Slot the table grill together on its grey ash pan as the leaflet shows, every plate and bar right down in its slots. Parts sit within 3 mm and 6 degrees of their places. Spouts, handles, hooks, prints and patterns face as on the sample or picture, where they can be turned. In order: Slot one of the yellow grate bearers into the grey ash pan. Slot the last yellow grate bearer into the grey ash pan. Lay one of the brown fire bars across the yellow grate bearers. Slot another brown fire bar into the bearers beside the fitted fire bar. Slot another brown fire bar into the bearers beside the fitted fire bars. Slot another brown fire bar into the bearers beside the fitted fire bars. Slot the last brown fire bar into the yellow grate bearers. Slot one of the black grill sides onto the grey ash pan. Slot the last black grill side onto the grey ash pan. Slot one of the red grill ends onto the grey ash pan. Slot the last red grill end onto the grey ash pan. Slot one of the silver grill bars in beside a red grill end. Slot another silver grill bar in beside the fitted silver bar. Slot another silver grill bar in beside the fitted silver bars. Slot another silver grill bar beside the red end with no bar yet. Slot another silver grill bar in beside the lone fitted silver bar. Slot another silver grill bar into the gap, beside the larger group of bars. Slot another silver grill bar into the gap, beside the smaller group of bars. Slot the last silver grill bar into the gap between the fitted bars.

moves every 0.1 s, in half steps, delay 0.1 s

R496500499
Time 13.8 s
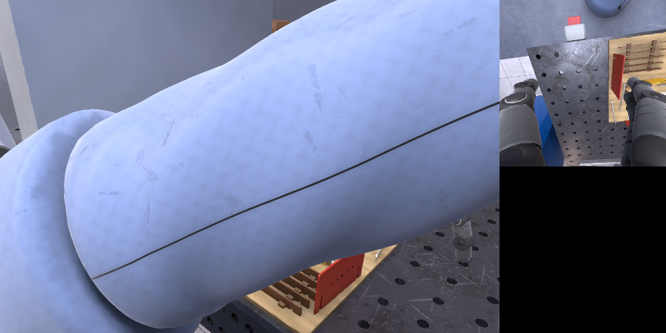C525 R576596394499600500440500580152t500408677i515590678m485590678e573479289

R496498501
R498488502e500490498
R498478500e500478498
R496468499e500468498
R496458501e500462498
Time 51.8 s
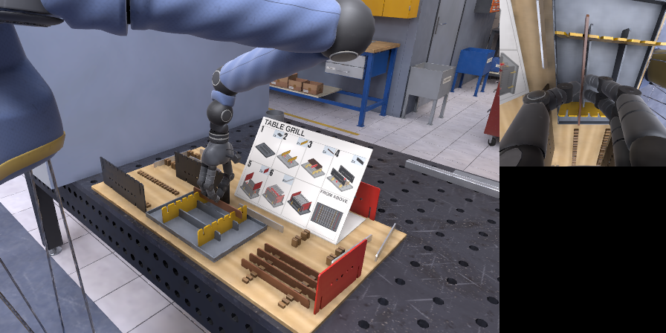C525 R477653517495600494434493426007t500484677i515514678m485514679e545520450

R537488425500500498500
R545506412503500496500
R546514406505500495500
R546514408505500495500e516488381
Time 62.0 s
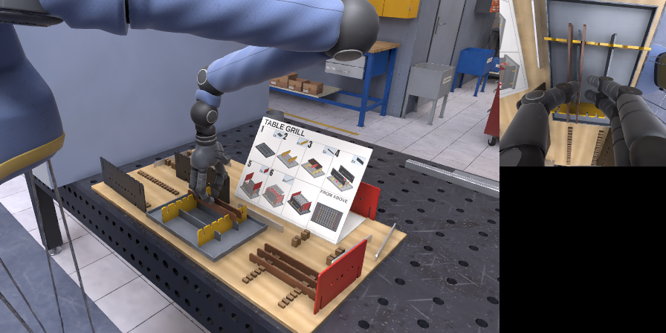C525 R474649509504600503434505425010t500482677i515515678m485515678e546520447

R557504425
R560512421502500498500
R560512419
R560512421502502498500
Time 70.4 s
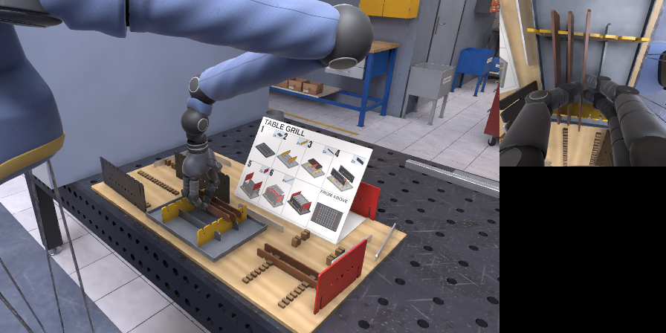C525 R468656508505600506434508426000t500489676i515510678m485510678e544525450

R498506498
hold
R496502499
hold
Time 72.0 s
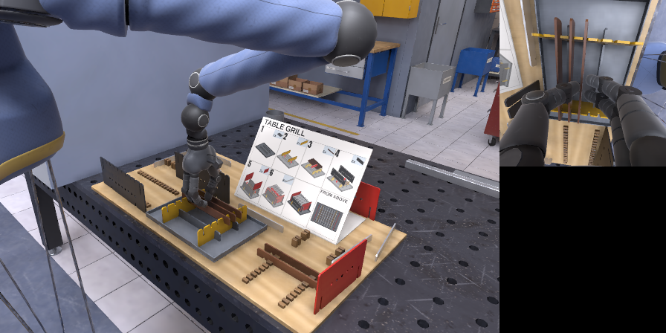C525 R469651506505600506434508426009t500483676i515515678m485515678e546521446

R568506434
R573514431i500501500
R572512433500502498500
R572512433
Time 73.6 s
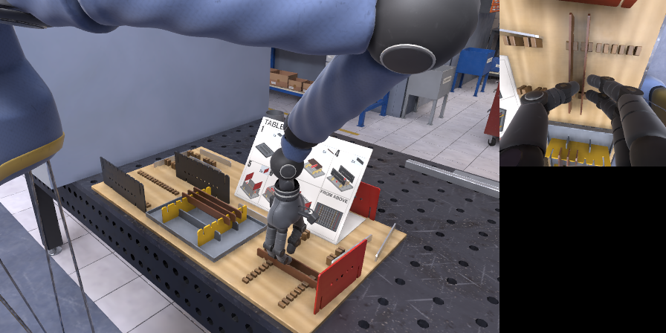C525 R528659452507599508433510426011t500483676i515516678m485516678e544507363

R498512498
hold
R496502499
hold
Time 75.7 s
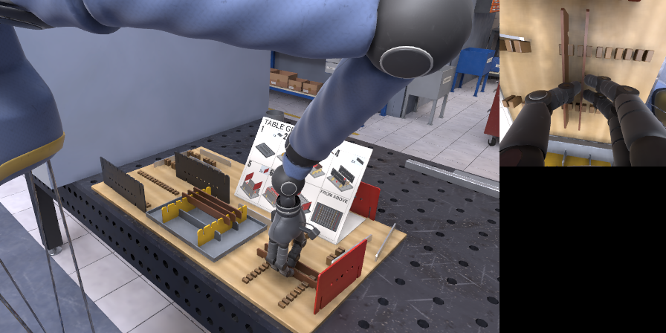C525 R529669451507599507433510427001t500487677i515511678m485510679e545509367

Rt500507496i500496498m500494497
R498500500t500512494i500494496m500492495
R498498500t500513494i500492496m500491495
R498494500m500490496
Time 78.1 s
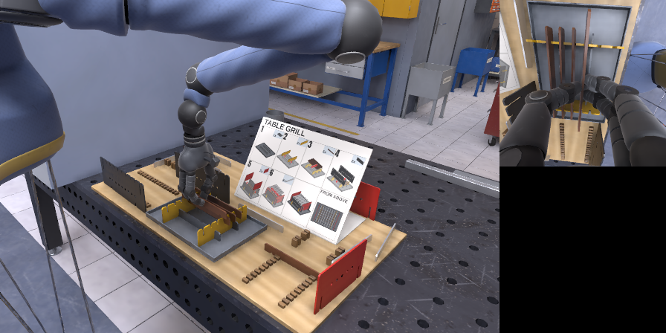C525 R465648502504600505433506426000t500488676i515510678m485510678e547520444

R489516504
R496510499
R498504500
R498502500
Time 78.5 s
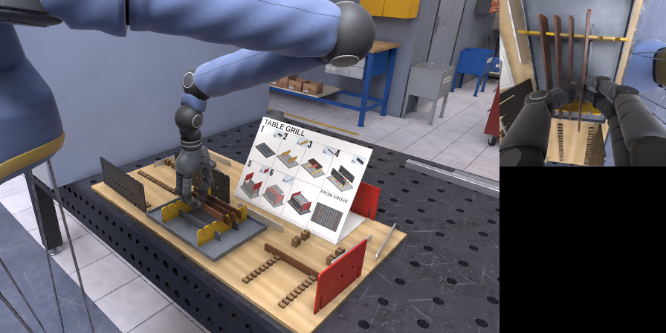C525 R463651503504600505433506426000t500488676i515510678m485510678e545523449

hold
hold
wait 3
R496500497
hold
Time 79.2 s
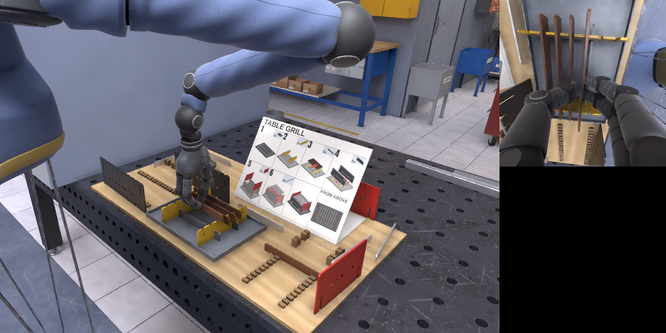C525 R463651503504600505433506426000t500488676i515510678m485510678e545523448

hold
hold
R498504500500500498500
R498508500499500496500
R496514499
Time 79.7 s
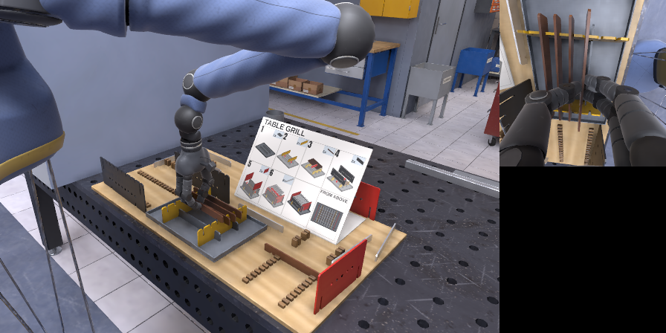C525 R463652503505600505433507426000t500488676i515510678m485510678e545523449

R496518499
R498520498
R498520498
R498514500
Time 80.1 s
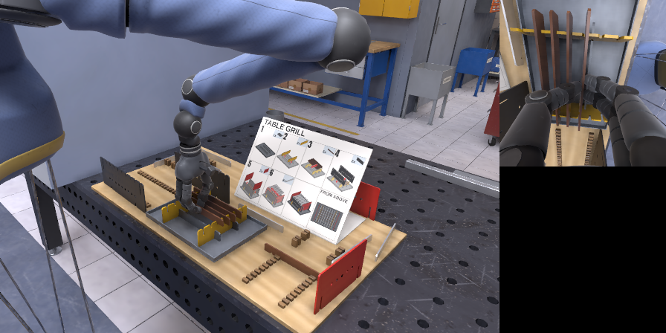C525 R463656503505600505433507426000t500488676i515510678m485510678e544526451

R496508497
hold
hold
Rt500508497i500493497m500492497
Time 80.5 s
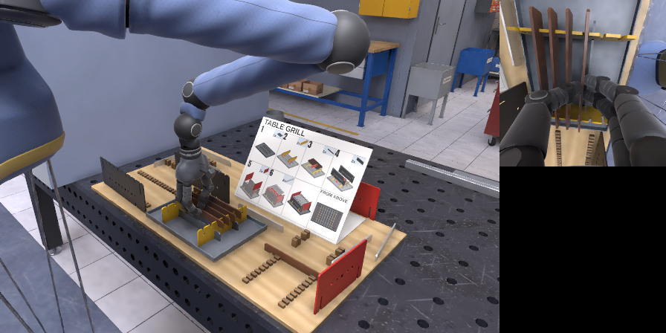C525 R463657504505600505433507426000t500488676i515510678m485509678e544527451

R496500497t500503499i500498499m500497499
R495500495t500499500i500501500m500501500
R495496495t500498500i500502500m500502500
R497480495t500497499i500504500m500504500
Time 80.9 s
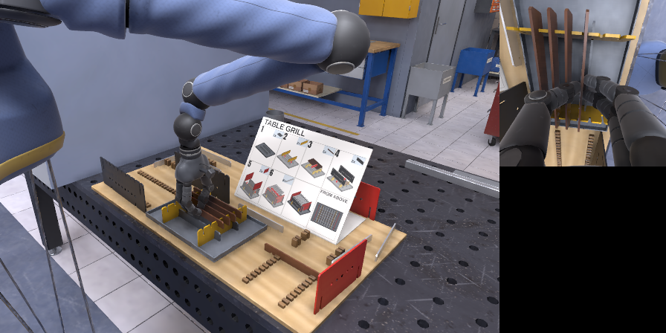C525 R463657503505600505433507426002t500486677i515510678m485510678e544527451

R501464494t500497499i500505500m500505500
R521460483t500497499i500505500m500506500
R543464471t500498500m500504500e526460427
R566482458e530464397
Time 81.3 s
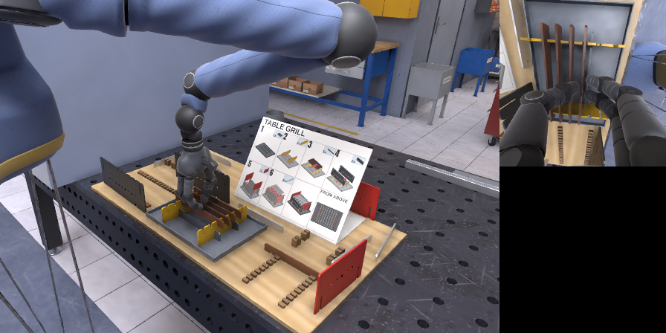C525 R466650500505600505433507426010t500482676i515515678m485515678e545523447

R579498451498500502500e527474379
R584506445495500503500e524476370
R584508447495500503500e514478379
R584510447495500503500e508480384
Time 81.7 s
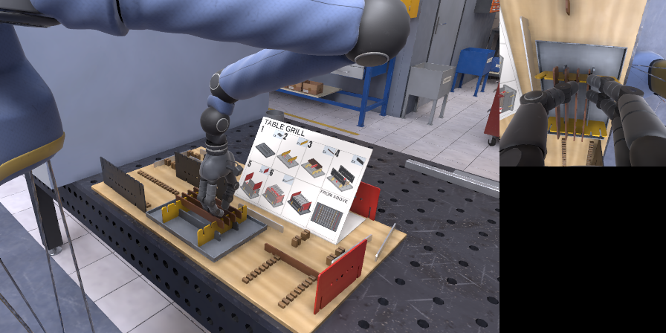C525 R484649489503600503433504426012t500482676i515516678m485516678e551517423

R584514447495500503500e505480387
R584516447495500503500e499482400
R584516447495500503500e495484410
R584518447495500503500e494484418
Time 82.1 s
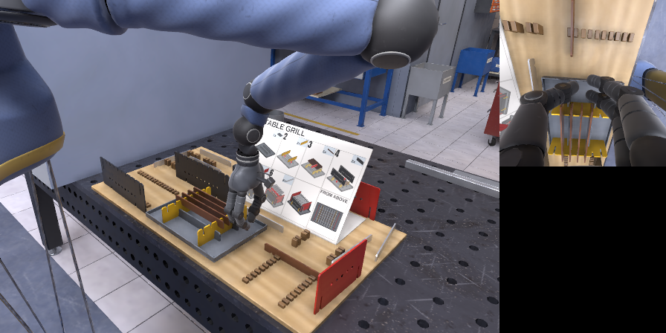C525 R504652477500600499433499426012t500482676i515516678m485516678e551513400

R584518449497500504500e490486427
R584516449497500504500
R582516449496502501500
R572516455
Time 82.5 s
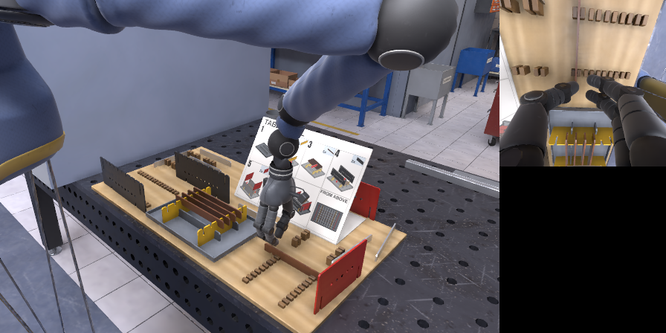C525 R523656465496600496433495426012t500482676i515516678m485516678e549510384

R559514461
R539518472
R519522485
R507518495
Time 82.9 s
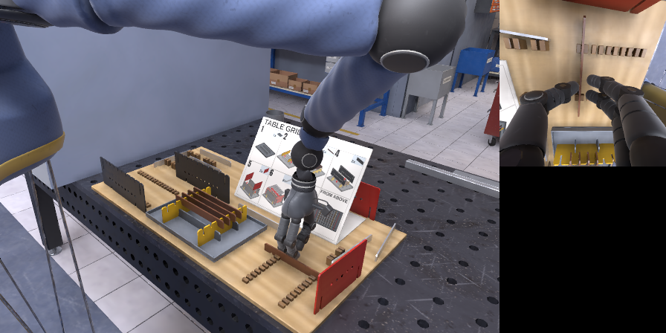C525 R534660458496600495432494427012t500482676i515516678m485516678e548509376

R498510498
R496506499500500500500
hold
hold
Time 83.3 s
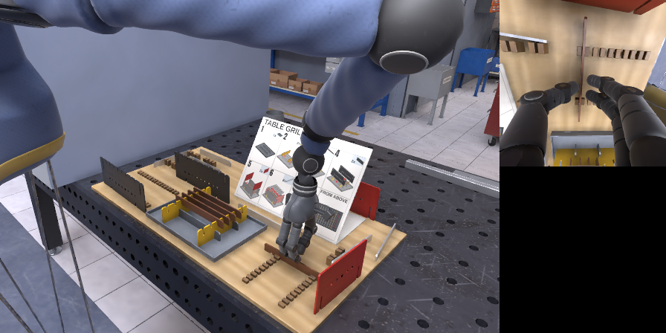C525 R535662458496600495432494426012t500482676i515516678m485516678e548510377

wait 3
R498500502
hold
R498500500
hold
hold
R498510498
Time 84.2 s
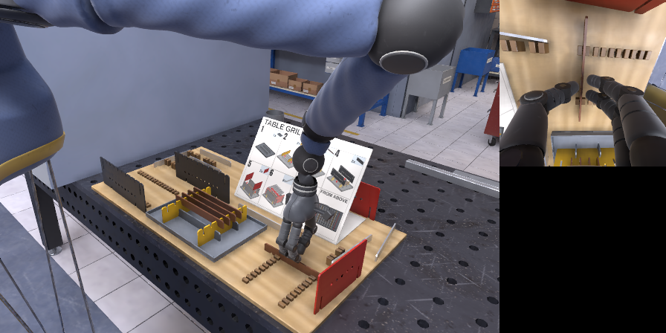C525 R535662458496600495432494426012t500482676i515516678m485516678e548510377

R498522498
R498524498
R498520500
R498514500
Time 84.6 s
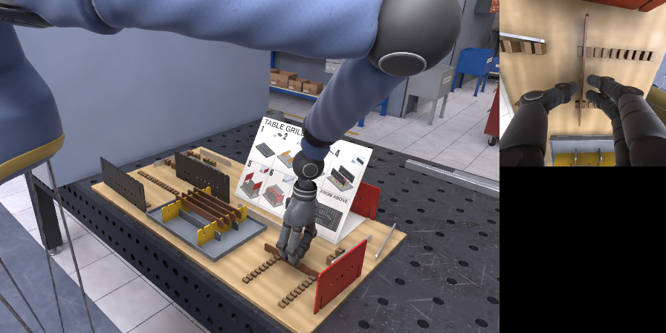C525 R535666458496600495432494426012t500482676i515516678m485516678e548511379

R498508500
hold
hold
hold
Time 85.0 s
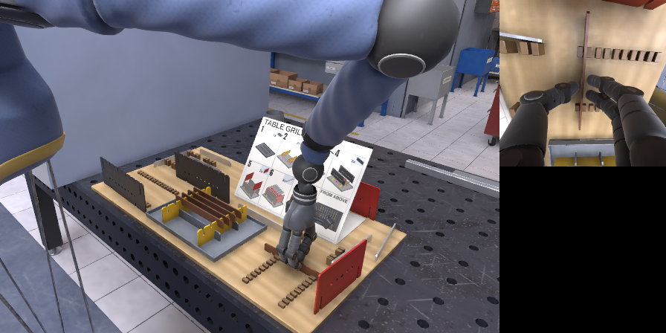C525 R535668458496600495432494426012t500482676i515516678m485516678e548512380

R496500499t500504500i500496500m500495500
R496502499
Rt500504500i500496500m500495500
R498504498t500504500i500496500m500494499
Rt500504500i500496500m500495500
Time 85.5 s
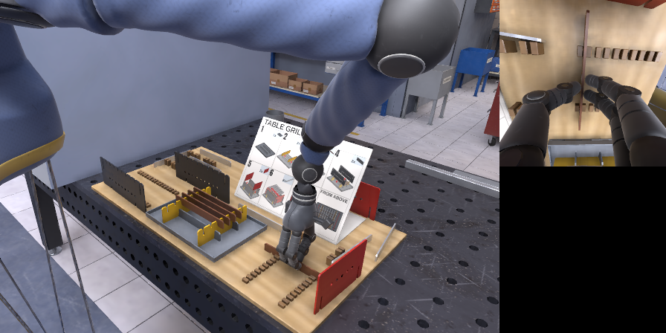C525 R535668458496600495432494426004t500485676i515513678m485512678e548512380

R498502500t500499500i500496500m500499500
Rt500501500i500500501m500499500
R498500500t500504498i500497499m500496498
R498498500t500510496i500494497m500492497
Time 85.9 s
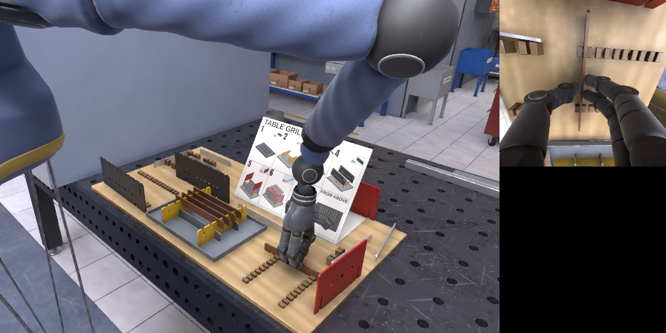C525 R535669458496600495432494426002t500486677i515511678m485511679e549512380

R498494500t500512495i500491496m500490496
R496476499
R491458503m500490496
R469448515
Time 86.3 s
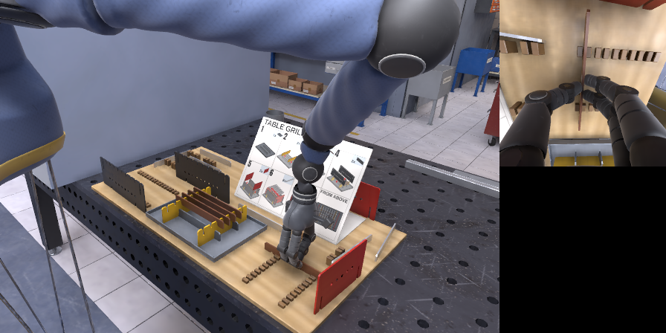C525 R535667458496600495433494426000t500488676i515510678m485510678e548512379

R443446527
R427448538e506494525
R420452541500500498500e507496532
R416454543502500498500e506498534
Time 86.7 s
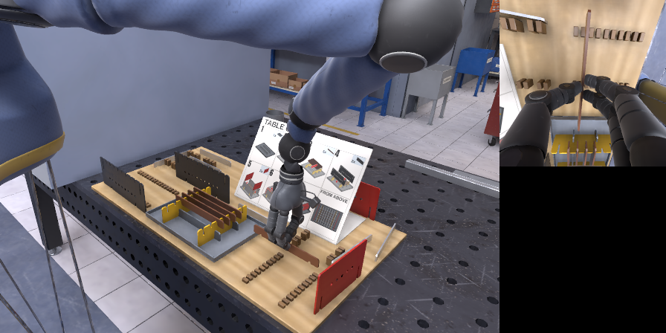C525 R525655463497600496432495427000t500488676i515510678m485509678e549510380

R414460540505500497500e505500539
R409474544505500497500e509502556
R405492545504500499500
R405500547503500496500
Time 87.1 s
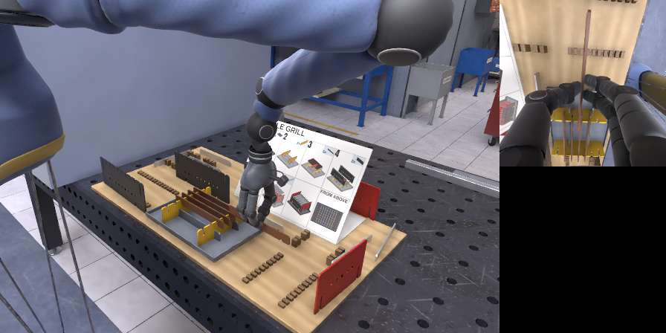C525 R506647474500600499432499427000t500488676i515510678m485509678e551510391

R405500549505500497500
R405500549505500497500
R403500544505500497500e494516607
R403500544505498497500
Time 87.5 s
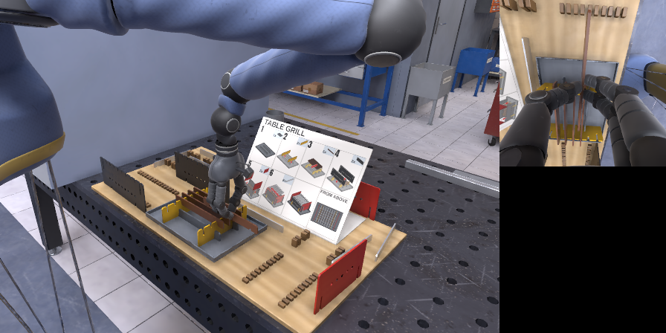C525 R486647485503600502432503427000t500488676i515510678m485509678e551516414

R407500545
R414502542502500500500
R429504535e477512585
R452512522e482510556
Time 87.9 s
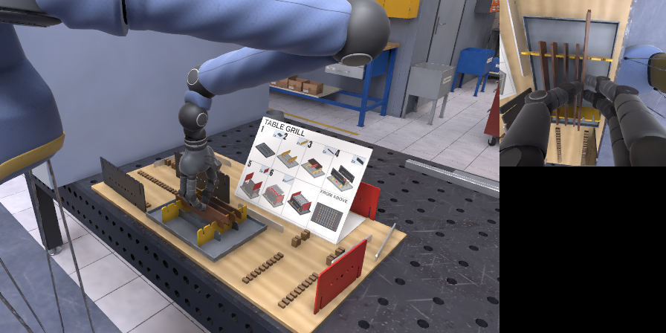C525 R466647495504600504433506426000t500488676i515510678m485509678e547521441

R474518512
R489516502
R496512499
hold
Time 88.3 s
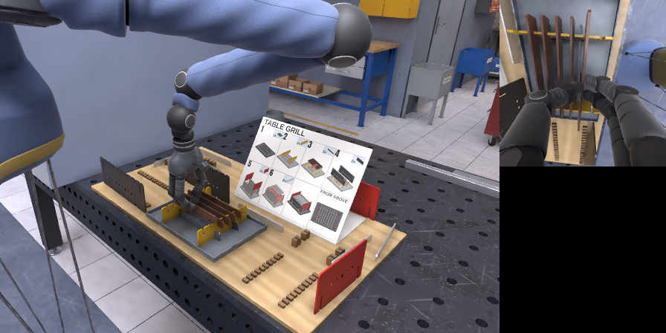C525 R459650499504600504433506426000t500488676i515510678m485509678e544524450

R498502500
hold
hold
hold
hold
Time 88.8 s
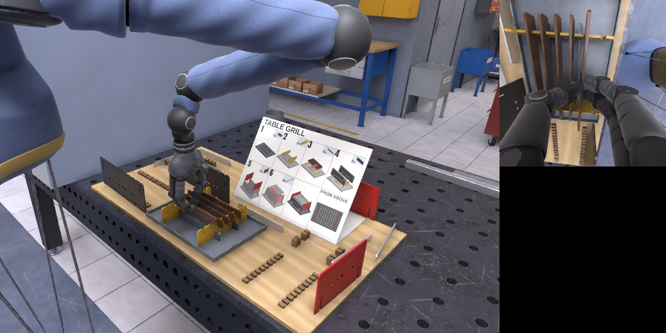C525 R459651499504600505433506426000t500488676i515510678m485509678e544525450

R496500497
R497500495
R498500498500500498500
hold
hold
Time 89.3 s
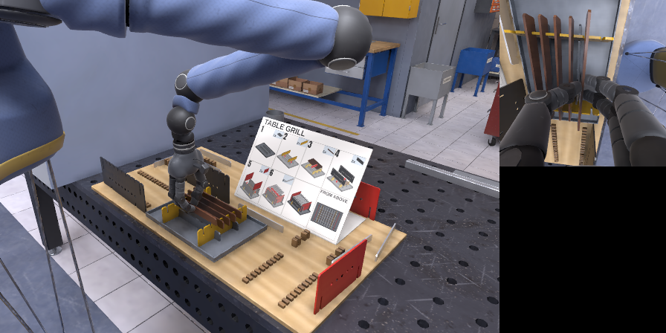C525 R459651499504600505433506426000t500488676i515510678m485509678e544525450

hold
R498504500500498500500
R498508500
R498514500
R496518499
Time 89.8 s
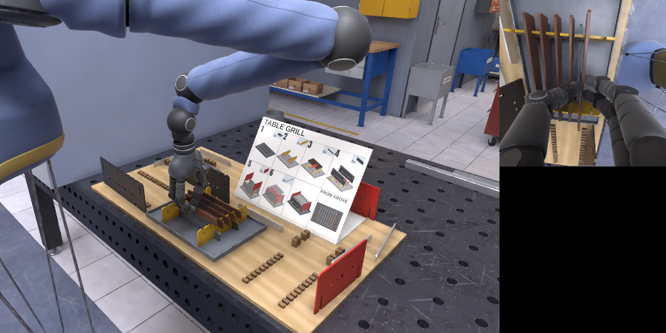C525 R459652499504600505433506426000t500488676i515510678m485509678e544525450

R496520499
R498518500
R498514498
R498508498500500500500
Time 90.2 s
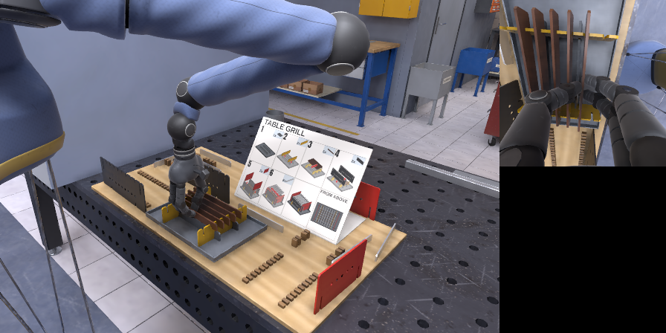C525 R459657499504600504433506426000t500488676i515510678m485509678e543528451

hold
hold
Rt500508497i500493497m500493497
R496500499t500503499i500498499m500497499
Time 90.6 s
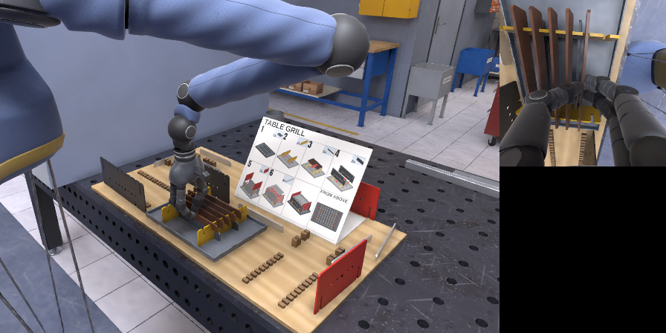C525 R459657499504600504433506426000t500488676i515510678m485509678e543528450

R494498497t500499500i500501500m500501500
R494494497t500498500i500502500m500502500
R496478497t500497500i500504500m500504500
R497462506t500497499i500505500m500505500
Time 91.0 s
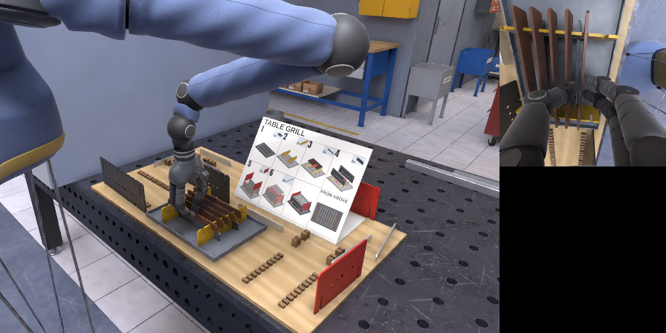C525 R459656499504600504433506426003t500485677i515511678m485510678e543528450

R497458532i500505500m500506500e501466516
R496460560498500502500e494464535
R496468586495500503500t500499500e488472547
R495476601495500503500m500501500e482476556
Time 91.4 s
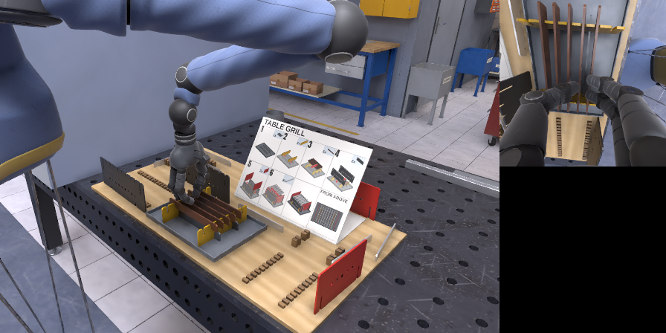C525 R459647508503600504433505426011t500483676i515516678m485516678e543522455

R497482603495500505500e478478557
R497480603495500505500
R497480601493500505500
R497478603495500505500
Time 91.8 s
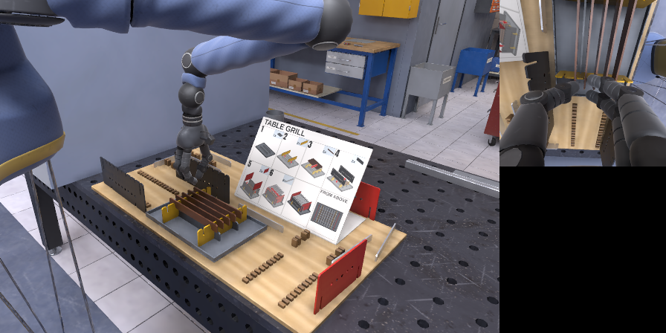C525 R459643531499600499433498426012t500482676i515517678m485517678e538518469

R497480603495500505500
R497482601495500503500e465482563
R496486593498502502500
R495490578
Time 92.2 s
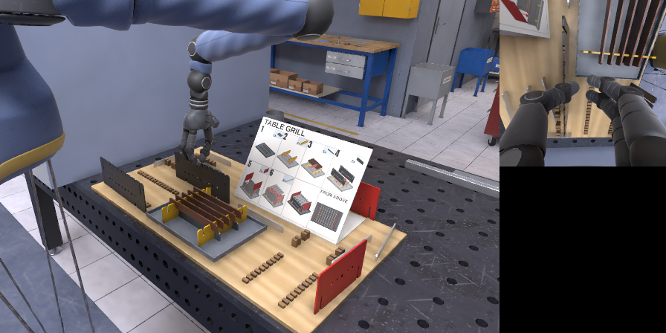C525 R459639554495600494433492426012t500482676i515517678m485517678e531516483

R496504548
R498516524
R499518508
R498512502
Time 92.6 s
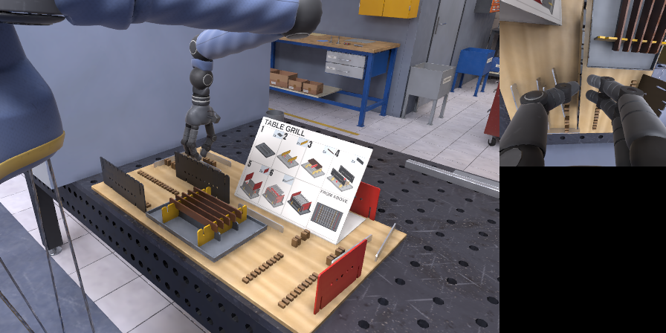C525 R458640564495600494433492426012t500482676i515517678m485517678e526516491

R498506500
R496504499500500500500
hold
hold
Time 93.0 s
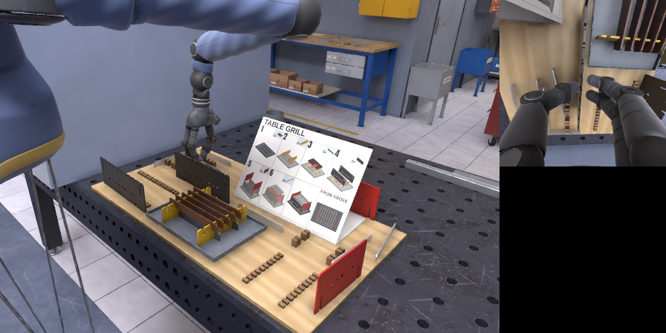C525 R458641564495600494433492426012t500482676i515517678m485517678e525517491

hold
R498518498
R498536500
R498542500
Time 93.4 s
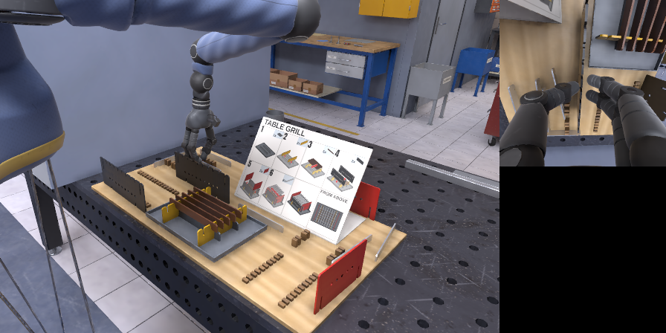C525 R458644564495600494433492426012t500482676i515517678m485517678e525518491

R498536500
R498524498
R496512497
hold
